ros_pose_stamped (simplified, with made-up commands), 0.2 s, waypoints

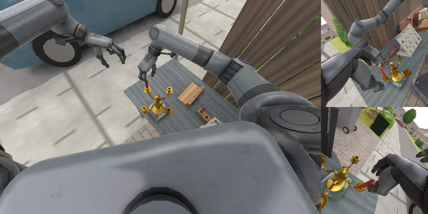R 531 -23 328, 1 3 -100, -51 86 2, 36, tips 17 20 123, 26 73 125, 6 74 124, -13 40 67. L 554 130 446, -26 -19 -95, 0 98 -20, 67, tips 17 -5 124, 27 -88 125, 6 -88 125, -13 -41 67. Base. Head -11 66. Camera 109 -10 834, 40 -8 -91, -19 -98 0
right_pose: {position: {x: 0.5307, y: -0.0229, z: 0.3283}, orientation: {x: -0.263, y: 0.965, z: 0.014, w: 0.011}}
right_gripper: {position: 0.0365}
right_thumb: {thumb_x: 0.0168, thumb_y: 0.0204, thumb_z: 0.1232}
right_index: {index_x: 0.0259, index_y: 0.0733, index_z: 0.1249}
right_middle: {middle_x: 0.0056, middle_y: 0.0735, middle_z: 0.1244}
right_ring: {ring_x: -0.0131, ring_y: 0.0400, ring_z: 0.0665}
left_pose: {position: {x: 0.5537, y: 0.1295, z: 0.4464}, orientation: {x: -0.013, y: -0.987, z: 0.098, w: 0.128}}
left_gripper: {position: 0.0671}
left_thumb: {thumb_x: 0.0168, thumb_y: -0.0046, thumb_z: 0.1237}
left_index: {index_x: 0.0273, index_y: -0.0882, index_z: 0.1250}
left_middle: {middle_x: 0.0056, middle_y: -0.0883, middle_z: 0.1247}
left_ring: {ring_x: -0.0131, ring_y: -0.0405, ring_z: 0.0667}
base: {forward: 0.0000, left: 0.0000, turn_left: 0.000}
head: {pan: -0.193, tilt: 1.152}

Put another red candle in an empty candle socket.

right_pose: {position: {x: 0.5084, y: -0.0695, z: 0.3361}, orientation: {x: -0.276, y: 0.961, z: 0.012, w: 0.005}}
right_gripper: {position: 0.0368}
right_thumb: {thumb_x: 0.0169, thumb_y: 0.0201, thumb_z: 0.1232}
right_index: {index_x: 0.0258, index_y: 0.0733, index_z: 0.1248}
right_middle: {middle_x: 0.0056, middle_y: 0.0737, middle_z: 0.1245}
right_ring: {ring_x: -0.0133, ring_y: 0.0400, ring_z: 0.0658}
left_pose: {position: {x: 0.5534, y: 0.1286, z: 0.4467}, orientation: {x: -0.013, y: -0.987, z: 0.098, w: 0.128}}
left_gripper: {position: 0.0674}
left_thumb: {thumb_x: 0.0171, thumb_y: -0.0046, thumb_z: 0.1238}
left_index: {index_x: 0.0270, index_y: -0.0884, index_z: 0.1250}
left_middle: {middle_x: 0.0056, middle_y: -0.0881, middle_z: 0.1247}
left_ring: {ring_x: -0.0132, ring_y: -0.0405, ring_z: 0.0668}
